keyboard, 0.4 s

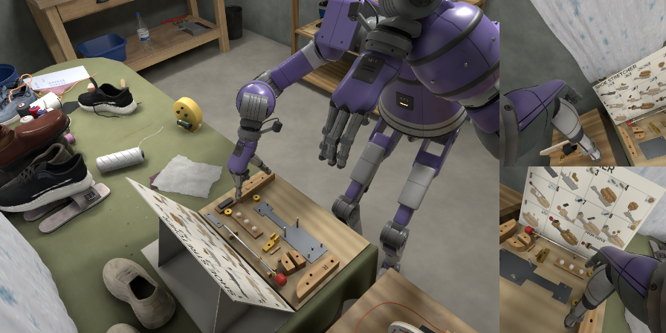R -48 750 733, 26 96 -3, -75 18 -64, 72, tips 15 -12 123, 15 106 124, 6 44 75, -10 40 66. L 131 388 478, 0 100 0, 67 0 74, 96, tips 15 12 123, 21 -106 124, 4 -106 125, -13 -107 122. Base. Camera 1595, -5 68 73, 100 8 0

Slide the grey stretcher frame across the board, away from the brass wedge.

R> d52 r16 s61 i2 q1 j8 x1
